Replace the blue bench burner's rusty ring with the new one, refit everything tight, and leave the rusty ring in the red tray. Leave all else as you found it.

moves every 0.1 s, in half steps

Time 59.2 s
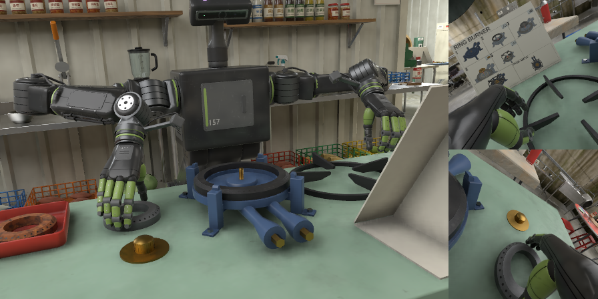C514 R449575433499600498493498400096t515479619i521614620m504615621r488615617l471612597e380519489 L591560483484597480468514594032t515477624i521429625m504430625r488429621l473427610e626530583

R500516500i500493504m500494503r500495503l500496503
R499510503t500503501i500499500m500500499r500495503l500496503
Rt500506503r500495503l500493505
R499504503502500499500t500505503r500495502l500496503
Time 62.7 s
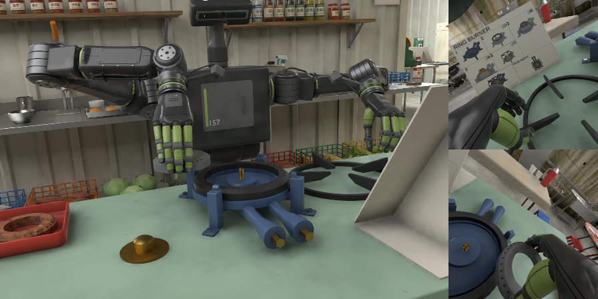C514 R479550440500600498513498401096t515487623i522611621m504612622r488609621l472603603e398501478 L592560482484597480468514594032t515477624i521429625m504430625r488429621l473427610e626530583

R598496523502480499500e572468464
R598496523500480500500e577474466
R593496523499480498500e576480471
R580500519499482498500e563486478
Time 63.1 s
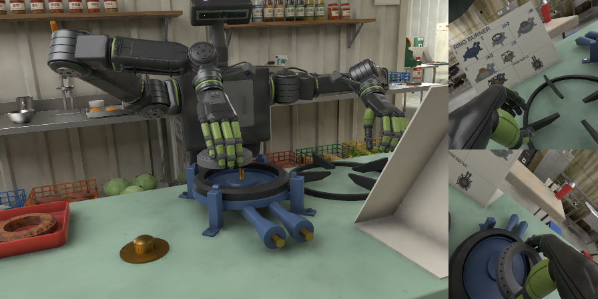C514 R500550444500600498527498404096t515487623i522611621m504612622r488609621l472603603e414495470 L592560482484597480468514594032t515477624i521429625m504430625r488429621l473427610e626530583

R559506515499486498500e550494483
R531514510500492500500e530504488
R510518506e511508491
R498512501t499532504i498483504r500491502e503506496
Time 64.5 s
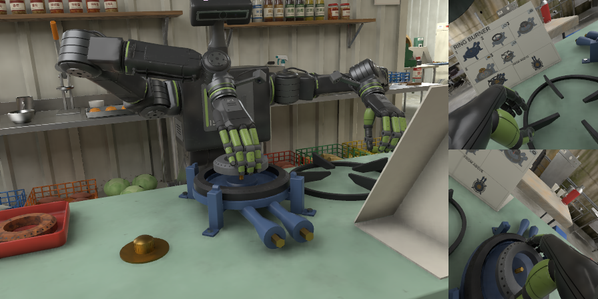C514 R506555446500600498532498405096t515487622i521610621m504612622r487608621l472604603e421496467 L592560482484597480468514594032t515477624i521429625m504430625r488429621l473427610e626530583

R498508501501500502500
R497520499502500503500
R497524499
R498522501
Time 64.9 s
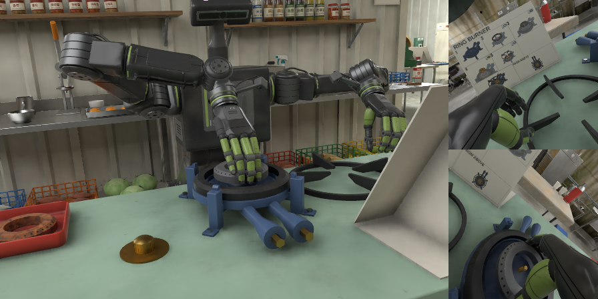C514 R506560445499600499532500405096t515487622i521610621m504612622r487608621l472604603e422497466 L592560482484597480468514594032t515477624i521429625m504430625r488429621l473427610e626530583

R497518504
R497512502
R498510501
R498510501
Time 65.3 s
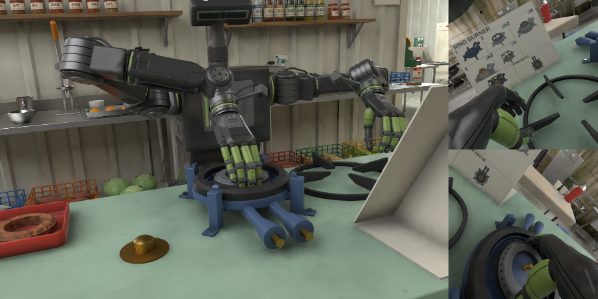C514 R506563445499600499532499405096t515487622i521610621m504612622r487608621l472604602e423499465 L592560482484597480468514594032t515477624i521429625m504430625r488429621l473427610e626530583

Rt500532504m500491501r502492502
hold
R497502502
hold
R497504502t500524504i500487504m500493501r501494502
Rt500508502i500496501m500498500r500498501l500501500
R497502502t500499499i500501499m500501499r500501499
Rt500497498i500503498m500503498r500503498l500503498
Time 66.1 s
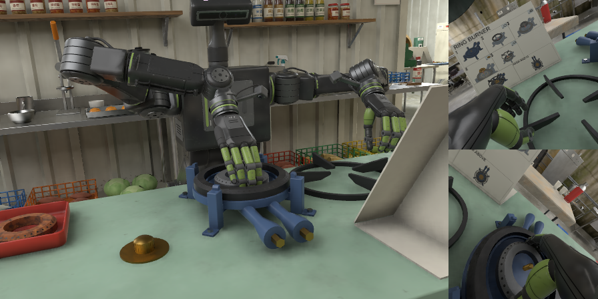C514 R506564445499600499532499405096t515486622i522612620m503613621r488609621l472604602e423500465 L592560482484597480468514594032t515477624i521429625m504430625r488429621l473427610e626530583

R498500501t500497498i500503498m500503498r500503498
hold
R497496502t500497499i500499501m500499501
Rt500496499i500497502
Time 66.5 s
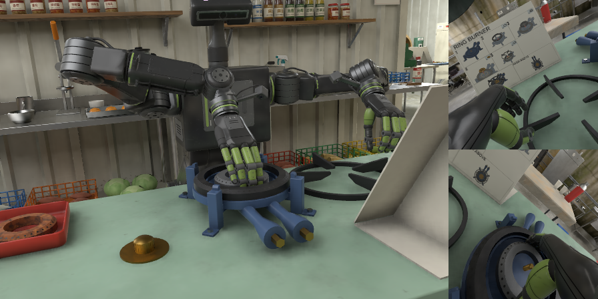C514 R506564445499600499532500405096t515485621i522614619m503615619r487612619l472607600e423500465 L592560482484597480468514594032t515477624i521429625m504430625r488429621l473427610e626530583

R498494501
R498484501t500495498
R498468501
R497452502
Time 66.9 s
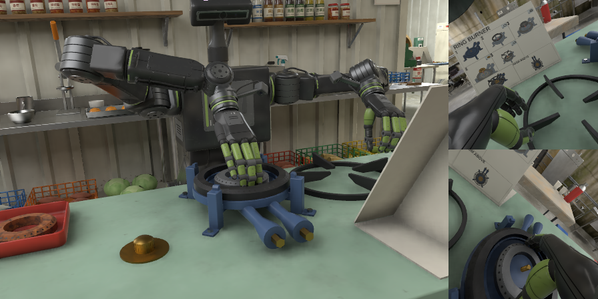C514 R506561445499600499532500405096t515482620i522611620m503614621r487612619l472607600e423498465 L592560482484597480468514594032t515477624i521429625m504430625r488429621l473427610e626530583

R498444501t500496498i500501500r500503498l500506496
R497444499t500498499i500502499m500501500e497472515
R498452501l500504497
R498472501i500502499m501501500
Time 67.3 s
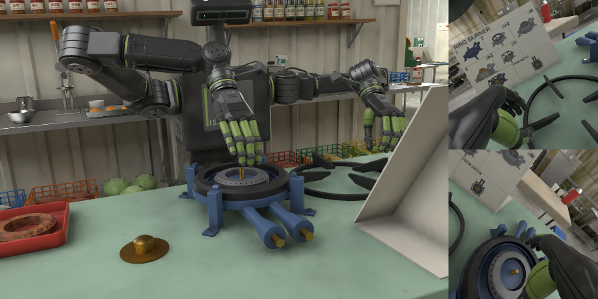C514 R506549445499600499532500405096t515479618i522613620m503614621r487615617l472612597e422493468 L592560482484597480468514594032t515477624i521429625m504430625r488429621l473427610e626530583

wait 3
R498498501
hold
Rt500502502i500498502m500499501r500491502l500498501
Rt500505503i501495503m501496502r500461501l501480509
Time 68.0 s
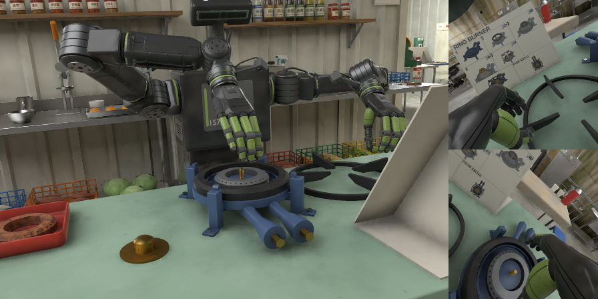C514 R506548445499600499532500405096t515479619i522614620m504615621r487613617l472612597e422493469 L592560482484597480468514594032t515477624i521429625m504430625r488429621l473427610e626530583

Rt500509505i502491505m502493504r501434479l505445504
Rt500507503i502493503m502493503r502438454l507432476
Ri501496502m501495502r504466455l505452457
Rl503482461
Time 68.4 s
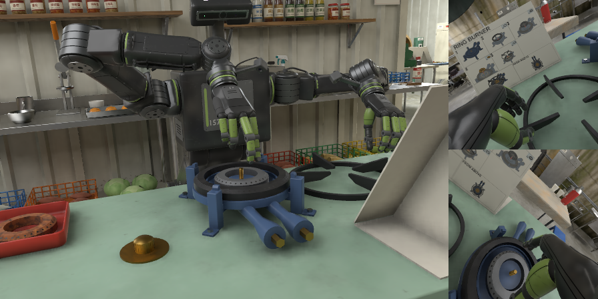C514 R506548445499600499532500405096t515487623i524604625m506607625r490540578l478540579e422493469 L592560482484597480468514594032t515477624i521429625m504430625r488429621l473427610e626530583

hold
Rr500500494l501500494
Rr500501495
R492498493500502500500t500516501i500488501m500487500
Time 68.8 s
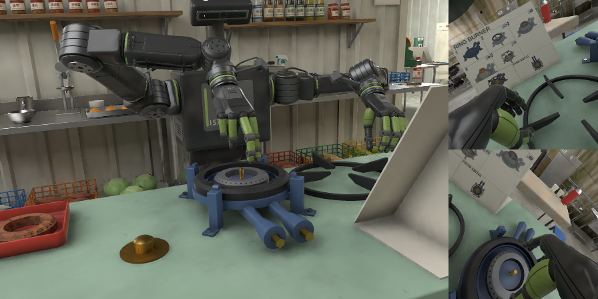C514 R506548445499600499532500405096t515488623i524606624m506606625r490540567l479539560e422493469 L592560482484597480468514594032t515477624i521429625m504430625r488429621l473427610e626530583

R479498480500508500500
R459498459500516500500t500514500i500488500m500487500
R437498437500524500500t500512500i500490499m500488500
R424498421500528500500t500508500i500489500m500488500
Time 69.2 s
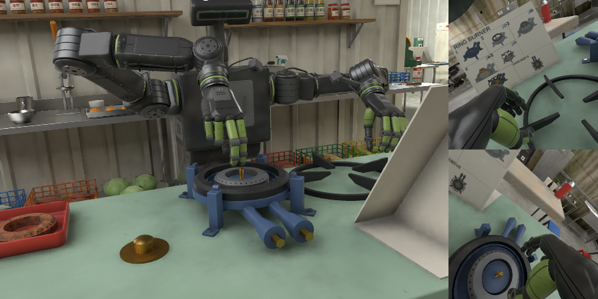C514 R498548437499600500522500402069t515506624i523590625m506590625r490540566l479539560e417495469 L592560483484597480468514594032t515477624i521429625m504430625r488429621l473427610e626530583

R420498414499532498500t500507500i500489500m500489500
R418496415499532498500t500505500i500494500m500495500e470512508
R418496415500532500500i500496500m500497500e477508508
R418500415498532501500t500504500m500498500
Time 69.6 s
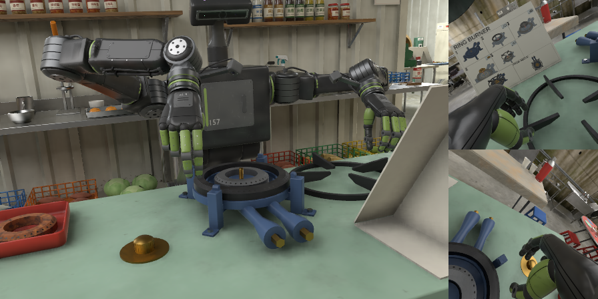C514 R481548418500600500498500400051t515514624i523579625m506580625r490540566l479539560e410498471 L592560482484597480468514594032t515477624i521429625m504430625r488429621l473427610e626530583

R421510416498532501500t501511499i500494500m500494499r500500497l500500498
R427530424499528498500t500504500i500498500m500498500r500500499l500500499
R441560439499524498500t500498500i500501500m500501500r500500501
R456568458498518501500l500500501
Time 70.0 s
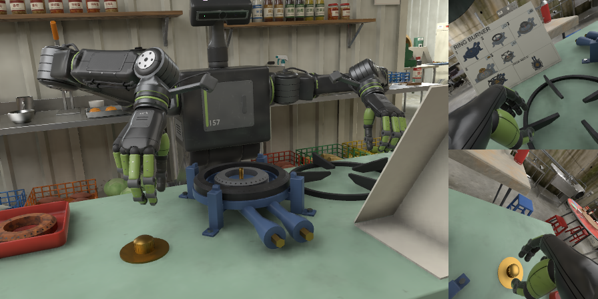C514 R465555402500600501477501403043t515519624i523576625m506577625r490540565l479539559e408504470 L592560482484597480468514594032t515477624i521429625m504430625r488429621l473427610e626530583

R474554474498510501500r500500501
R487532489
R495512498498502501500
hold
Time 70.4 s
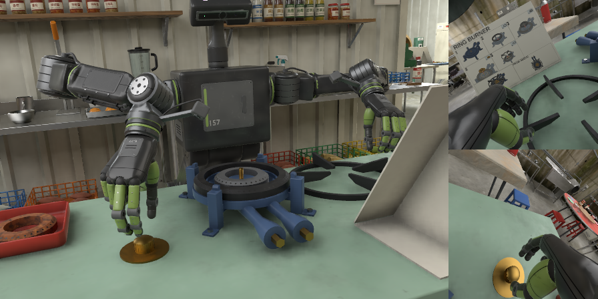C514 R461563398500600500472500404048t515516624i524578625m506578625r490540566l479539559e408507468 L591560482484597480468514594032t515477624i521429625m504430625r488429621l473427610e626530583

hold
hold
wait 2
R501498502
hold
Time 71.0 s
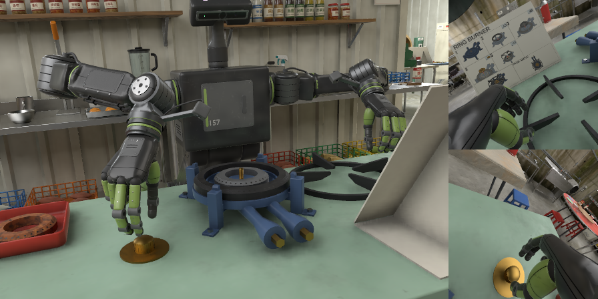C514 R462563398500600500472500404048t515516624i524578625m506578625r490540566l479539559e408507468 L591560482484597480468514594032t515477624i521429625m504430625r488429621l473427610e626530583

hold
hold
R497510504t500503500i500499500m500499500
R494524506t500509500i500496500m500497500r500500498l500500499
R491532505t500503500i500498500m500499500r500500499l501500500
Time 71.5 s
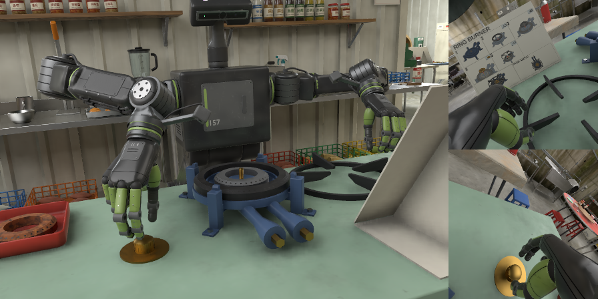C514 R461566398499600500472500404044t515519624i524577625m506577625r490540566l479539559e407508468 L592560482484597480468514594032t515477624i521429625m504430625r488429621l473427610e626530583

R495532503t500508499i500495499m500496499r500500498l500501498e497506499
R499528503t500503500i500495500m500496500r500500501l500500501
R499520503l500500501
R499512503t500497501i500497501m500497501
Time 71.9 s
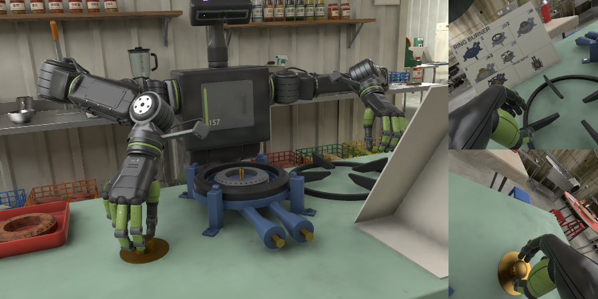C514 R461572399499600500472500404034t515524624i524571625m506573625r490540566l479539559e407510468 L592560482484597480468514594032t515477624i521429625m504430625r488429621l473427610e626530583

R498502501i500496500m500496500
Ri500495500m500496500
Ri500494500m500495500
Ri500499500
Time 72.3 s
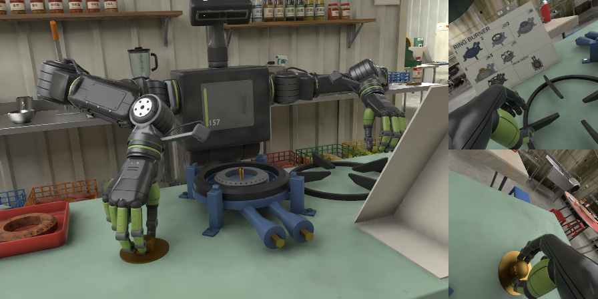C514 R461573399499600500472500404032t515521625i524567626m506568625r490540566l479539560e407510467 L591560482484597480468514594032t515477624i521429625m504430625r488429621l473427610e626530583

Rm500496501
Rm500495500
Rt500505499i500496499m500499499
Rt501513497i499493498m500496497r500500498l500500498
R499496503t501516496i499492498m500495497r500500497l501500497
R498486501t501514497m500494498
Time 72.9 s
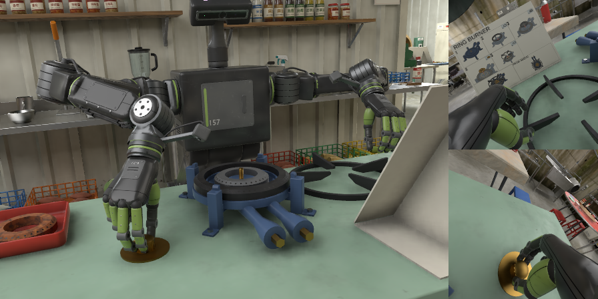C514 R461573399499600500472500404027t515524624i524565625m506566625r490540564l479539558e407510467 L592560482484597480468514594032t515477624i521429625m504430625r488429621l473427610e626530583

R498472501i499493498r500500497l501501497
R498466501t501513497i499492498m500493498r500500497
R499468503l500500498
R498478501t501516496i499491498m500492497r500500497l500500498
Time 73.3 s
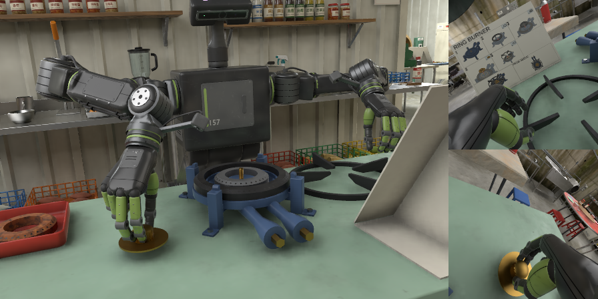C514 R461568399500600500472500404026t515524624i524564625m506565625r491540561l479540555e407509468 L591560482484597480468514594032t515477624i521429625m504430625r488429621l473427610e626530583

Rt501518496l500500498
R501496502t501519495i499490497m499491496r500501497l500501498
Rl500501498
hold
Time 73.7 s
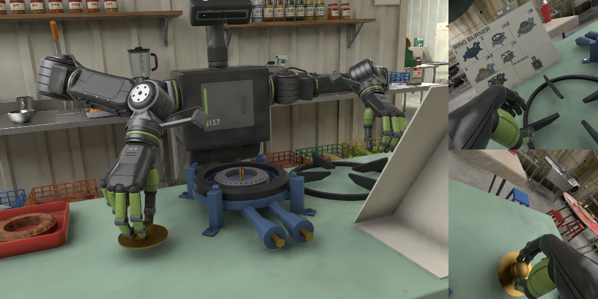C514 R461567399500600500472500404025t515524624i524564625m506565625r491541558l479541552e407508468 L592560482484597480468514594032t515477624i521429625m504430625r488429621l473427610e626530583

Rr499501499l500501499
R503488505500498500500
R509474511500494500500
R520452523499488498500t502519495i498491497m500492497r500501499
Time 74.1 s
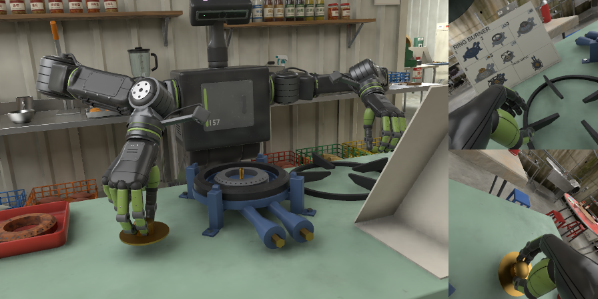C514 R462565400500600500474500404025t515524624i524564625m506565625r490542557l478541551e407507469 L591560482484597480468514594032t515477624i521429625m504430625r488429621l473427610e626530583

R529432532500484500500
R538426543500480500500
R549430550500476500500
R556448558500474500500e507472508
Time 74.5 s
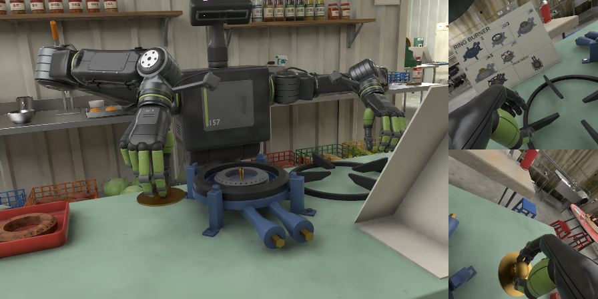C514 R470551408500600499488499401025t515525624i524564625m506565625r490542556l478542551e406502471 L591560482484597480468514594032t515477624i521429625m504430625r488429621l473427610e626530583

R563470568502470499500e510476506
R569488574502470499500
R570494575500470500500
R573496576500468500500
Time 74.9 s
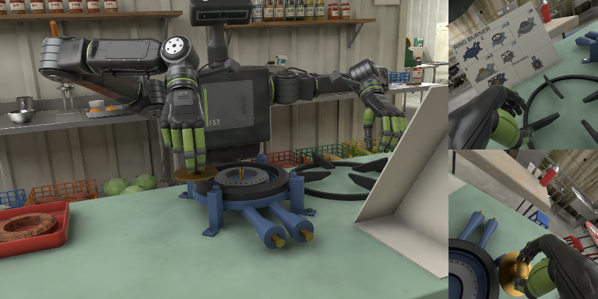C514 R485547423500600499511500401025t515525624i524564625m506565625r490542556l478542551e409498471 L592560482484597480468514594032t515477624i521429625m504430625r488429621l473427610e626530583

R571498577502468499500
R566500573502470499500
R562500566502472499500e531484494
R551502554502478499500
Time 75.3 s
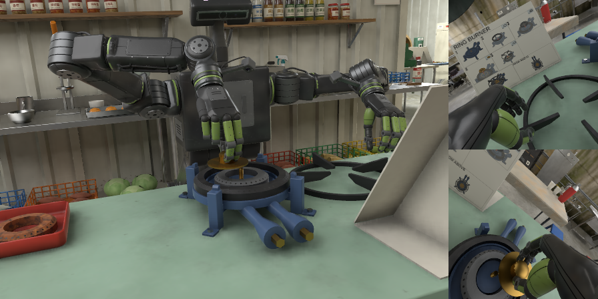C514 R500548439499600500533500406025t515525624i524564625m506565625r490542556l478542551e415495470 L592560482484597480468514594032t515477624i521429625m504430625r488429621l473427610e626530583

R533506539499484498500
R518508524499490498500
hold
R499498503502500499500
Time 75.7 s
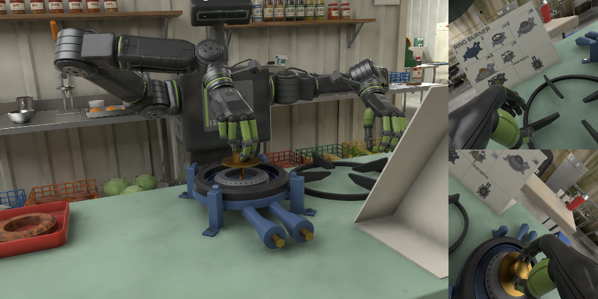C514 R505549444500600499540499409025t515525624i524564625m506565625r490542556l478542551e419495469 L592560482484597480468514594032t515477624i521429625m504430625r488429621l473427610e626530583

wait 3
R497496499
hold
R496496500
hold
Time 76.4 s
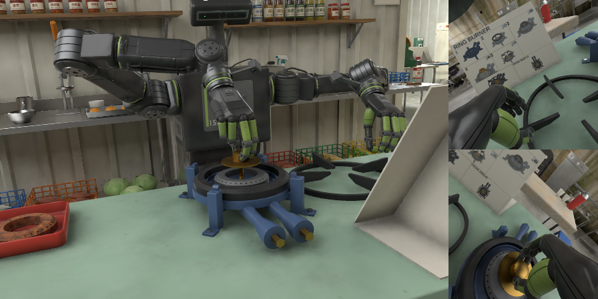C514 R505549444500600500540500408025t515525624i524564625m506565625r490542556l478542551e418495469 L592560482484597480468514594032t515477624i521429625m504430625r488429621l473427610e626530583

hold
hold
R498506501
R498516501
R497520502
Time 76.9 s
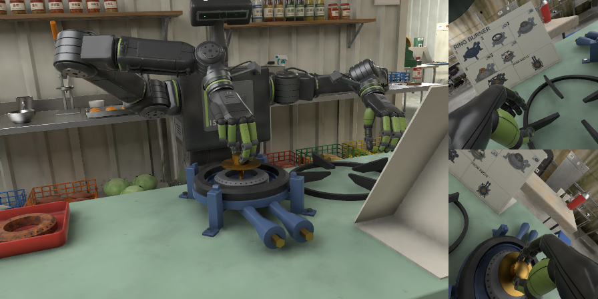C514 R505551444500600500540500408025t515525624i524564625m506565625r490542556l478542551e418496468 L592560482484597480468514594032t515477624i521429625m504430625r488429621l473427610e626530583

R497516502
R498514501
R498514501t503519495i498490497m500493498r500501499
hold
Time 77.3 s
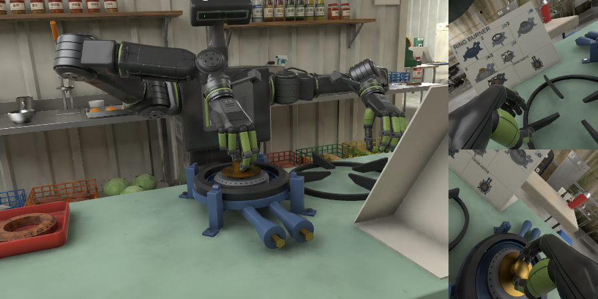C514 R505555444500600500540500408025t515525624i524564625m506565625r490542556l478542551e418497467 L592560482484597480468514594032t515477624i521429625m504430625r488429621l473427610e626530583

hold
hold
R497500502501548502500
R496500500503598501500e591458495
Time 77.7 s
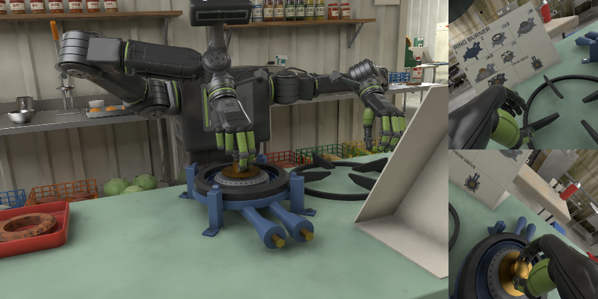C514 R505555444500600500517500401025t515525624i523564625m506565625r490543556l478542551e422496467 L591560482484597480468514594032t515477624i521429625m504430625r488429621l473427610e626530583

R496500500501616502500
R494500501501616502500
R494500501501618502500e607484502
R494502501501618502500e602478514
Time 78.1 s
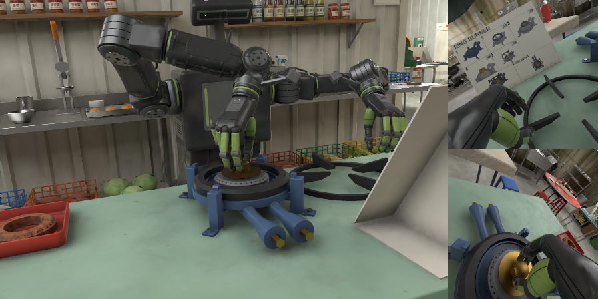C514 R505555444500600500436500424025t516525624i523564625m506565625r490543556l478542551e444490467 L592560482484597480468514594032t515477624i521429625m504430625r488429621l473427610e626530583

R495502503500618500500
R495502503500618500500e573514503
R495502503503618501500
R495502503502616499500
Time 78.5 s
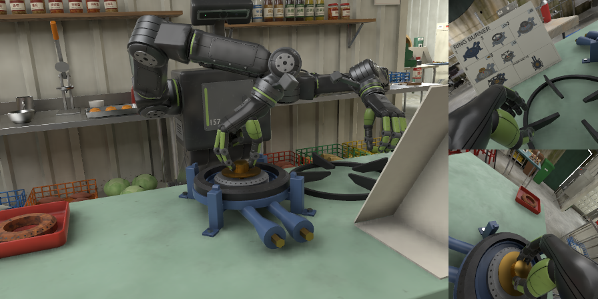C514 R504555444500600500400500501025t516525624i523564625m506565625r490543556l478542551e460491468 L592561482484597480468514594032t515477624i521429625m504430625r488429621l473427610e626530583

R495502503500616500500e527530492
R496502505500616500500
R497502504500618500500
R497502502501616497500
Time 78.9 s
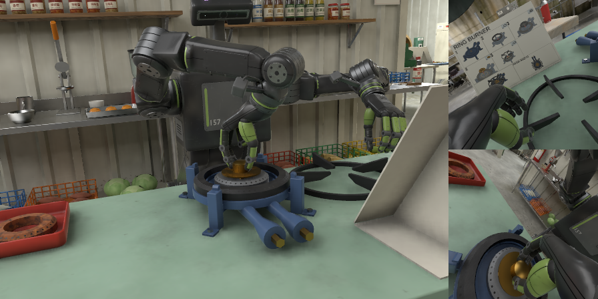C514 R505554445499600499437500577025t516524624i523564625m506565625r490543556l478542551e463497465 L592560482484597480468514594032t515477624i521429625m504430625r488429621l473427610e626530583

R497502502501618497500
R498502501499618498500e434498489
R498502501499618498500
R498502501499616498500
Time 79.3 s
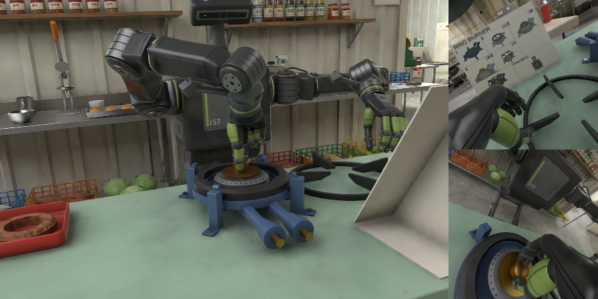C514 R505555445499600500519501598025t515524624i523563625m506565625r490543556l478542551e449497463 L592560482484597480468514594032t515477624i521429625m504430625r488429621l473427610e626530583

R497502499501618497500e389490507
R498500497498618497500e385490516
R498500497498616497500e391486527
R496500497496616497500
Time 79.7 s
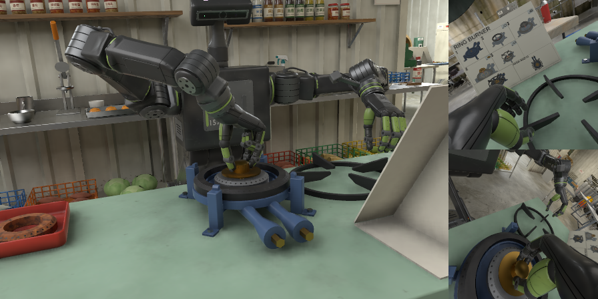C514 R505555445499600501587501549025t515525624i523564625m506565625r490543556l478542551e427494466 L592560483484597480468514594032t515477624i521429625m504430625r488429621l473427610e626530583

R496500497496618497500
R495498496498608497500
R495498496498568497500
hold
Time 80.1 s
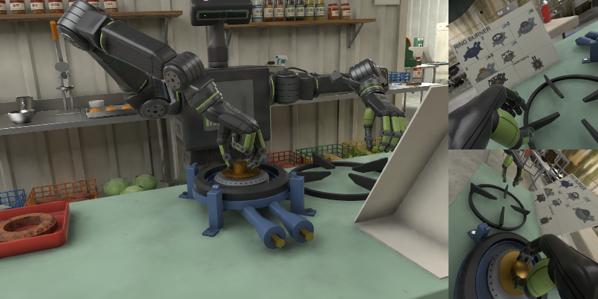C514 R505555445500600501599500488025t516525624i523564625m506566625r490543556l478542551e420480478 L592560483484597480468514594032t515477624i521429625m504430625r488429621l473427610e626530583

R496498497497504499500
hold
Rt501518495i498488496
Rt501513497i499491497m500494498
Rt500505499i500497499m500498499
R496496497t500499500i500501500m500501500
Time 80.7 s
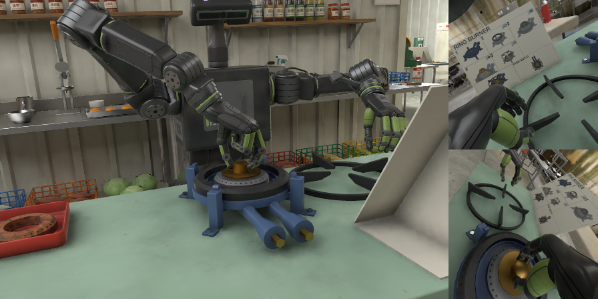C514 R505555445500600500599500487027t516525624i524565625m506566625r490543556l478542551e420479478 L592560483484597480468514594032t515477624i521429625m504430625r488429621l473427610e626530583

R496492497t500497500i499503500m500503500
R497492499498492501500t500495500i499505500m500505500
R498494501498452501500t499494500i499508500m500508500r500498504l500499502
R497498502500408500500t499496500i500507500m500506500r500499504l500498505
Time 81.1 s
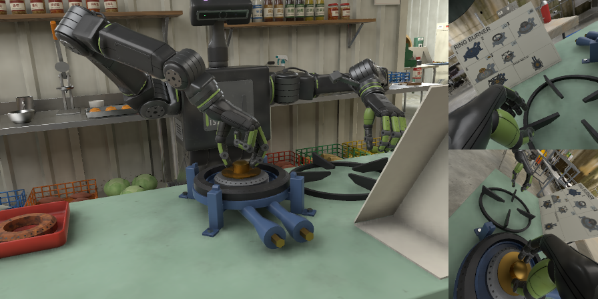C514 R505554445499600500599501511040t516519624i523573625m506573625r490542558l478541552e420483476 L592560483484597480468515594032t515477624i521429625m504430625r488429621l473427610e626530583

R495502498500388500500t499499500i500503500m500502500r500498507l500499504
R497502499500382500500e568560446
R500500504501382502500t500501500r500500503l500500502
R501498506501382502500r500500502
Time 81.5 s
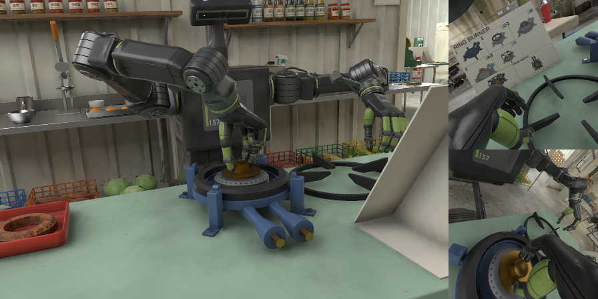C514 R505554444500600499555501583041t515519624i523574625m506574625r490541563l478540556e431497464 L592560482484597480468514594032t515477624i521429625m504430625r488429621l473427610e626530583

R498498505500382500500r500500502
R497500504500382500500l501500502
R497500502501382502500r500500502
R497500502499382503500e588490515
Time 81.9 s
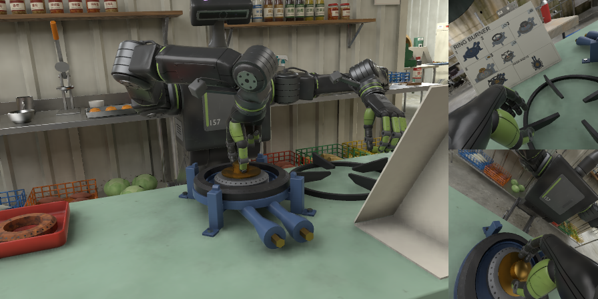C514 R504554445501600500471500596040t515519624i523574625m506574625r490541566l479540559e452503461 L592560482484597480468514594032t515477624i521429625m504430625r488429621l473427610e626530583

R497498502498382501500l500499501e579452534
R496496500498382501500e560446537
R496496500498382501500
R497498499498382501500
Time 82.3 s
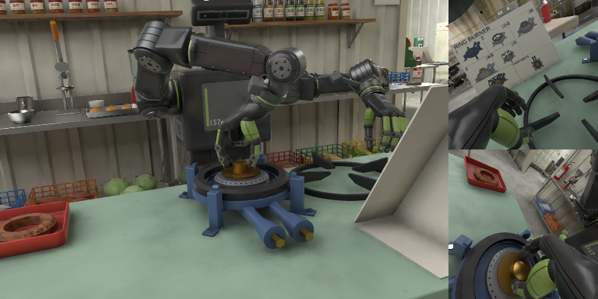C514 R504554445501600500408500539040t515519624i523574625m506574625r490541566l479539559e463494467 L592560483484597480468514594032t515477624i521429625m504430625r488429621l473427610e626530583

R498498497498382501500e490466515
R499498498498384501500
R500496500500384500500
R500496500500384500500
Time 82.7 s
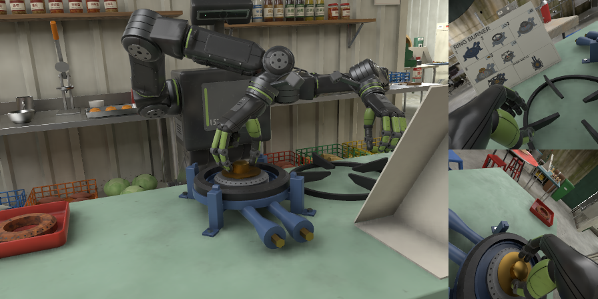C514 R504554444500600500411500454040t515519624i523574625m506574625r490541566l479539559e457488469 L592560482484597480468514594032t515477624i521429625m504430625r488429621l473427610e626530583

R498498501500384500500e430478505
R499500503500384500500t500505500i500495500m500495500
R499500503499384498500
R501500502499384498500i500495500m500495500
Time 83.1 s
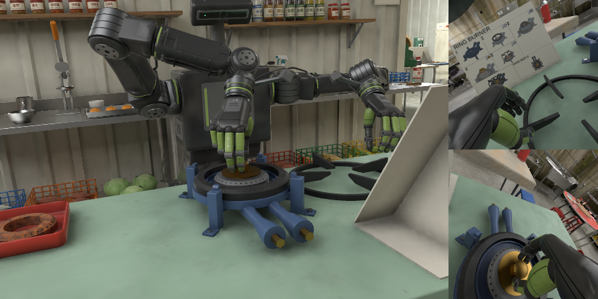C514 R505555444500600500479500402032t515523624i523570625m506570625r490541566l479539559e439486469 L592560482484597480468514594032t515477624i521429625m504430625r488429621l473427610e626530583

R498500501499386498500t500504500i500495500m500495500e391530502
R498500501499394498500t500499500i500495500m500495500
R497498499499434498500i500495500m500499500
R498498501499476498500t500504499i500497499m500498499
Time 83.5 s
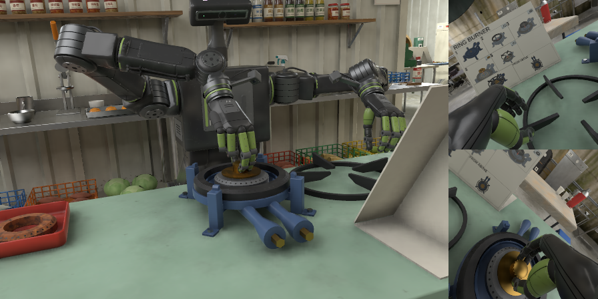C514 R505555444500600500540500408030t515522624i524567626m506567626r490541566l479539559e420493469 L591560482484597480468514594032t515477624i521429625m504430625r488429621l473427610e626530583

R499500503500496500500t500514497i500495498m500495498r500500497l500501498
Rt501521495i499491497m500492497l501500497
Rt502521494i499490497m500491496r500500497l501501497
R498498501502508499500i499489497m500490496r500500497l501501498
